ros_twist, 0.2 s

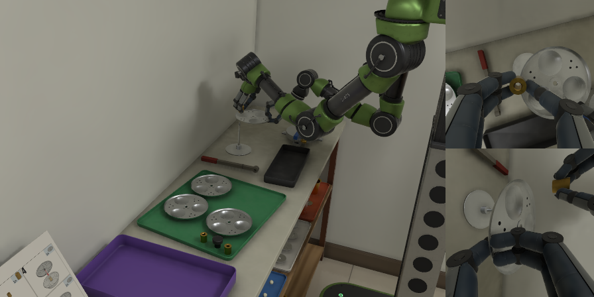R 585 -205 168, 85 32 -42, 40 15 91, 0, tips 0 -27 146, 12 -22 115, -12 -23 113. L 645 -123 219, 35 -13 -93, -34 -94 0, 11, tips 0 14 145, 12 -14 147, -12 -14 146. Base. Camera 6 1626 964, 34 -83 -45, -92 -39 2

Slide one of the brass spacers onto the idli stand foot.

right_twist: {linear: {x: 0.128, y: 0.055, z: 0.001}, angular: {x: 0.00, y: 0.00, z: 0.00}}
right_gripper: {position: 0.000}
right_thumb: {thumb_x: 0.000, thumb_y: 0.000, thumb_z: 0.000}
right_index: {index_x: 0.000, index_y: 0.000, index_z: 0.000}
right_middle: {middle_x: 0.000, middle_y: 0.000, middle_z: 0.000}
left_twist: {linear: {x: 0.000, y: 0.000, z: 0.000}, angular: {x: 0.00, y: 0.00, z: 0.00}}
left_gripper: {position: 0.000}
left_thumb: {thumb_x: 0.000, thumb_y: 0.000, thumb_z: 0.000}
left_index: {index_x: 0.000, index_y: 0.000, index_z: 0.000}
left_middle: {middle_x: 0.000, middle_y: 0.000, middle_z: 0.000}
cmd_vel: {linear: {x: 0.000, y: 0.000}, angular: {z: 0.00}}
